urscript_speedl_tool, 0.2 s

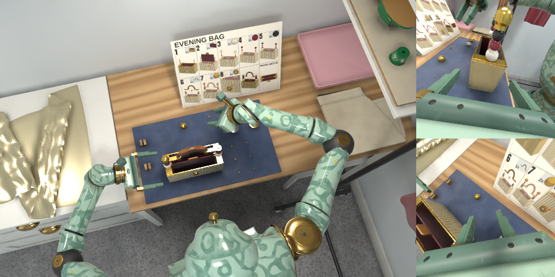R 25 1229 489, -55 80 24, 40 0 92, 45. L -187 1288 308, 92 32 22, 23 -1 -97, 110. Base. Camera 1386, 0 95 31, 100 0 0

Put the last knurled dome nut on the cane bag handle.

speedl(in_tool([0.087, -0.056, 0.207, 0.33, -0.01, -0.49]), a=5) # right
rq_move(150) # right
speedl(in_tool([0.000, 0.000, 0.000, 0.00, 0.00, 0.00]), a=5) # left
rq_move(0) # left
set_base([0.000, 0.000, 0.00])
